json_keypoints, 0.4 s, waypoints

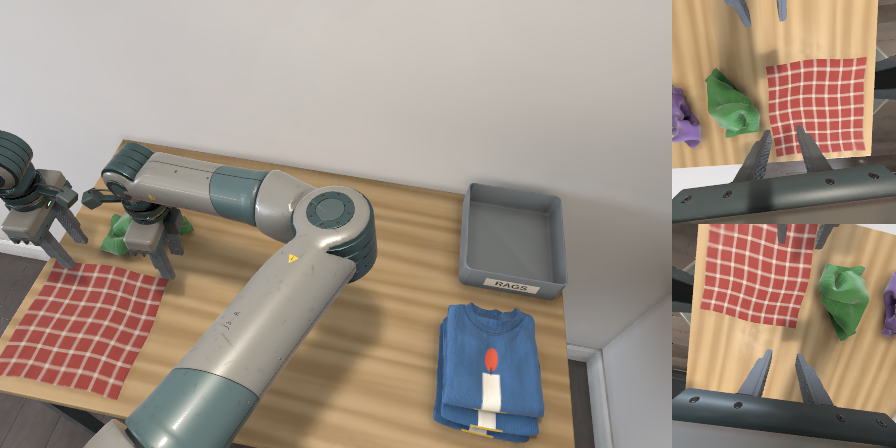R 553 -90 127, 0 2 -100, 100 6 0, 43. L 539 104 128, 1 -3 -100, -100 -6 -1, 45. Base. Camera 115 -471 961, 57 9 -81, 18 -98 2
{"right": {"points": [553.0, -92.6, 246.8, 521.5, -92.1, 126.7, 584.6, -88.3, 126.8]}, "left": {"points": [537.6, 107.0, 247.6, 506.5, 102.0, 127.3, 571.7, 105.9, 128.0]}, "base": [0.0, 0.0, 0.000]}

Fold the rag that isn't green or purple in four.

{"right": {"points": [498.2, -48.4, 224.3, 464.7, -48.8, 104.4, 530.9, -48.5, 104.2]}, "left": {"points": [494.0, 159.5, 223.8, 461.8, 159.6, 103.7, 527.1, 159.9, 103.9]}, "base": [0.0, 0.1, 0.000]}
